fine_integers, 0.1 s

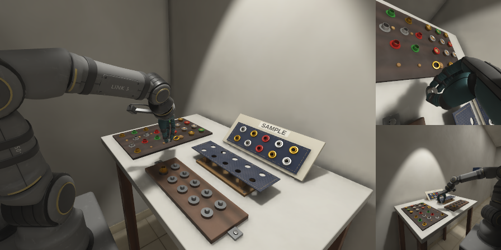R 413 84 60, 0 0 -100, 77 64 1, 10, tips 12 27 104, 18 49 105, 4 51 105. Base. Camera 106 -458 359, 54 75 -38, 81 -58 0
41325,8433,5993,13383,28407,87,1029,1214,2686,10416,1819,4881,10536,356,5069,10470,0,0,0

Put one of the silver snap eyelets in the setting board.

39172,2032,5686,13375,28430,13,0,1313,3178,10317,1751,4507,10496,357,5055,10432,-1,17,5
